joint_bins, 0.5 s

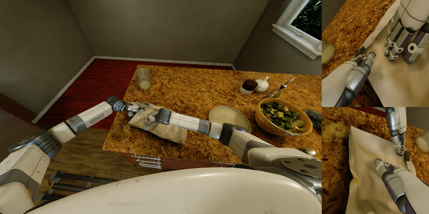R joints 35 26 -68 101 23 -69 42, 466 -26 925, -13 -6 -99, 89 43 -14, 29, tips 56 104 74, 26 143 97, 4 153 102, -18 145 97, -40 123 85. L joints 50 33 -74 82 59 -49 -1, 568 109 933, -9 9 -99, -67 73 12, 30, tips 55 -104 74, 26 -143 97, 5 -153 102, -18 -145 97, -40 -123 85. Torso joints 895. Base. Head -9 53. Camera 122 -11 1598, 59 -10 -80, -16 -99 0

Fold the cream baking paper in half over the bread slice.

128 128 128 128 128 128 128 69 128 128 128 128 128 128 128 128 128 128 128 128 128 128 128 131 122 123 116 130 135 126 79 128 128 128 128 128 128 128 128 128 128 128 128 128 128 128 127 128 128 128 128 128
